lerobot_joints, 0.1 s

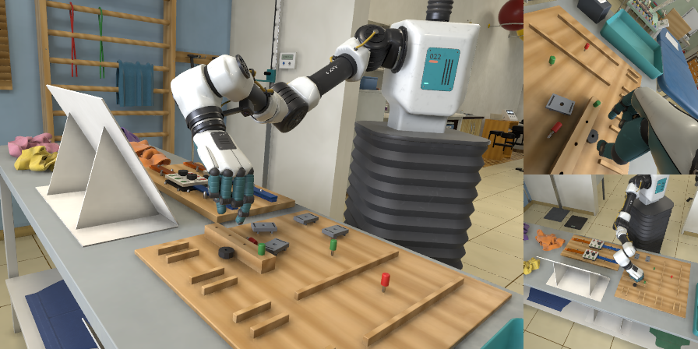R joints 41 45 63 67 -87 -56, 528 -507 92, 0 0 -100, 76 64 0, 23, tips 15 20 124, 15 74 125, 6 43 74, -10 40 66, -21 39 60. Torso joints 332. Base. Camera 1149 -458 315, -97 0 -24, -2 100 7
{"j1.pos": 40.6, "j2.pos": 44.6, "j3.pos": 63.3, "j4.pos": 66.5, "j5.pos": -86.6, "j6.pos": -55.6, "grip.pos": 24, "thumb_x.pos": 14.9, "thumb_y.pos": 20.0, "thumb_z.pos": 124.1, "index_x.pos": 15.0, "index_y.pos": 73.6, "index_z.pos": 125.0, "middle_x.pos": 6.1, "middle_y.pos": 43.3, "middle_z.pos": 74.0, "ring_x.pos": -9.9, "ring_y.pos": 40.1, "ring_z.pos": 65.9, "little_x.pos": -21.3, "little_y.pos": 39.2, "little_z.pos": 59.8, "t1.pos": 331.6, "forward.pos": 0.0, "left.pos": 0.0, "turn_left.pos": 0.0}

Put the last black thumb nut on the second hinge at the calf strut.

{"j1.pos": 40.9, "j2.pos": 44.6, "j3.pos": 62.7, "j4.pos": 66.5, "j5.pos": -86.6, "j6.pos": -56.0, "grip.pos": 25, "thumb_x.pos": 15.0, "thumb_y.pos": 19.8, "thumb_z.pos": 124.1, "index_x.pos": 14.9, "index_y.pos": 73.6, "index_z.pos": 124.9, "middle_x.pos": 6.0, "middle_y.pos": 43.2, "middle_z.pos": 74.0, "ring_x.pos": -9.9, "ring_y.pos": 40.0, "ring_z.pos": 66.0, "little_x.pos": -20.8, "little_y.pos": 39.1, "little_z.pos": 59.1, "t1.pos": 331.6, "forward.pos": 0.0, "left.pos": 0.2, "turn_left.pos": 0.0}
